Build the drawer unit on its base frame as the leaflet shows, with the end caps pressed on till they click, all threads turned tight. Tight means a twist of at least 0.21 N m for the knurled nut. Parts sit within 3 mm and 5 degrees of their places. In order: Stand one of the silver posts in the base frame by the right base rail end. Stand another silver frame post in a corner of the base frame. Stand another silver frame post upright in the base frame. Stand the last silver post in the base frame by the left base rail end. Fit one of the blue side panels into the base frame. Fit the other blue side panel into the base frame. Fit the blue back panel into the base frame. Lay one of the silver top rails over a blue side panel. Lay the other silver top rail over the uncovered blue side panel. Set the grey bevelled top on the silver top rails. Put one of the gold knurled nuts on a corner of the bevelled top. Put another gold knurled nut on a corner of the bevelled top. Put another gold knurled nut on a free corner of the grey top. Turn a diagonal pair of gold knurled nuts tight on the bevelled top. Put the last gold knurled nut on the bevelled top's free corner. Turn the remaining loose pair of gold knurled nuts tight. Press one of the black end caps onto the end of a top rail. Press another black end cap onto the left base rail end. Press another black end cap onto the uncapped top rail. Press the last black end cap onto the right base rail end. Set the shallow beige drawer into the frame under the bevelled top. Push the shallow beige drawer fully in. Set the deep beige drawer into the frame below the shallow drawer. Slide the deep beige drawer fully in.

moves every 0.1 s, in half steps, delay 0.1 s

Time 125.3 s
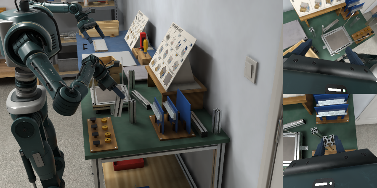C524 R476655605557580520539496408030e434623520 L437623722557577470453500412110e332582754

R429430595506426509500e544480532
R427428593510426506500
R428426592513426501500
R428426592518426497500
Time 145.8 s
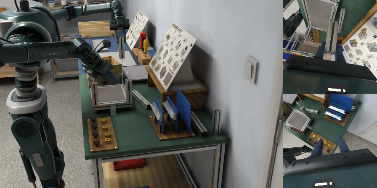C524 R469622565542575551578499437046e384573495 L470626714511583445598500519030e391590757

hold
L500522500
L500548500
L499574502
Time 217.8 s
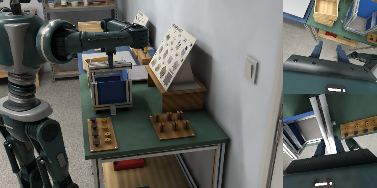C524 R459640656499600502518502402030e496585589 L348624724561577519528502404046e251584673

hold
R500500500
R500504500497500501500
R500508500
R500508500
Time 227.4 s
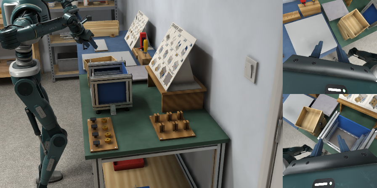C524 R434622688539575553581500441047e354590612 L392624843558577474458502409046e286585869

B507518487
B506516488
B505513490
B504511492
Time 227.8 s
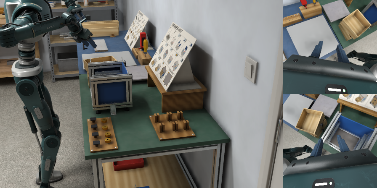C524 R432622692541575551579499438047e350590619 L397624849557577472454502411046e292585878

B503509494
B502506495
B501503497
hold
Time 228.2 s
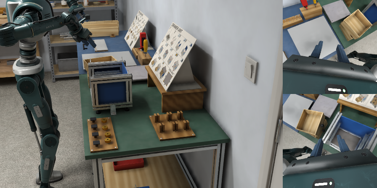C524 R432622694542575551577499437047e348590623 L399624851557577471453502412046e295585883

hold
hold
hold
R516500515493492493460 L515512495509510496460
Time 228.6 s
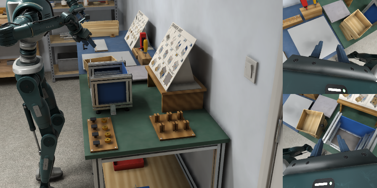C524 R431622694542575551577500436047e347590623 L399624851557577471452502412046e295585883

R536500530485482486460 L532524490519520493460
R561502550476468478460 L557542481532532490460
R577502565468460473500 L572556477545544486500
R590502578462454467500 L586566469552554481500
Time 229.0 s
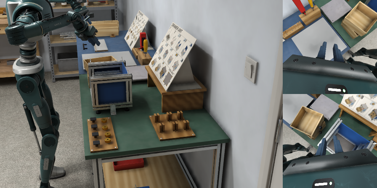C524 R440622701543577548585483451019e359589624 L408630848556578474439519423018e303586887

R597500582461450464500 L594572467558558480500
R599500583460448463500 L598574467559560481500
R600500582460448463500e619488570 L598574467560562483500
R597504582457446463500e611486582 L597574466562562485500
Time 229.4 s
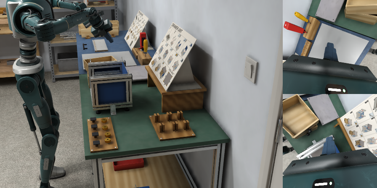C524 R460622718546578541588452492000e388588633 L427645841557580482420551469000e328593891

R595514579456446465500e598488585 L597572466562562487500e623532474
R579546566454446468500e577504577 L598574467561562489500
R565580550452444467500e559516568 L600572469563562490500
R550608536451444469500e546524558 L598574467564564493500
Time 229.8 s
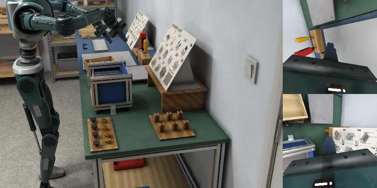C524 R478628734550579534568439541000e409586650 L447660834558581491424558530000e354600885

R541618528452444472500 L600572466563564494500
R538620526452446475500 L598572467561562496500
R536622525453446477500 L596570468560562498500
R538624526452448479500 L588564473557556500500
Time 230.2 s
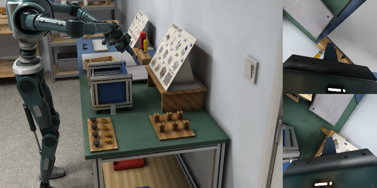C524 R487652741554580527532451581000e418592662 L467676827559581500452534581000e376605871

R536622525451448481500e530534580 L576554477549548500500
R534614524453450480500 L558540482538536500500
R532598520458454481500 L540526490524524499500
R522576514468466487500 L518512497513512499500
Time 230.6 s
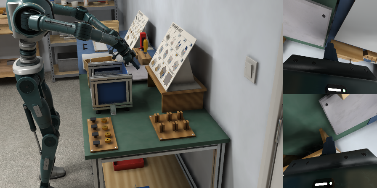C524 R495676747557580519494481598000e424600679 L482687821559580507481505598000e391608854

R515550510478478491500 L504504500
R508526503489490495500
R503510499
R502502497500500500500
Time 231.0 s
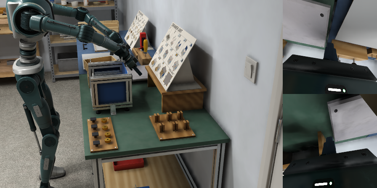C524 R497686749559579516480495598000e425605688 L483688821560580508484502599000e392609851

hold
R501502498 L503502499
R509512501 L509512501
R518524505 L516526501
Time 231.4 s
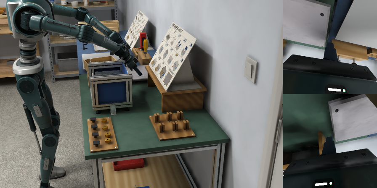C524 R498686749559579516480495598000e425605688 L483688821560580508484502599000e392609851

R526534507 L524536503
R529538506 L528540504
R526534507 L527534503
R520528506500498500500 L518528502
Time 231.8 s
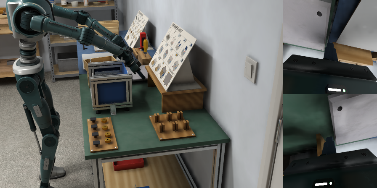C524 R503693750558580516480495598000e425610695 L488695822560580508484502599000e394614844

L511514502
R503504502
hold
hold
